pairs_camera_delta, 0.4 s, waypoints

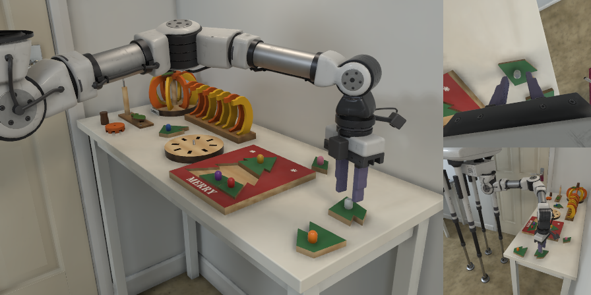R 246 82 837, 4 93 37, 42 32 -85, 36. Base. Camera 450, -4 -93 -38

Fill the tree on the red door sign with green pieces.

position x=+1 y=+21 z=+8 grip=-36 | base forward=+0 left=+0 turn_left=+0.0
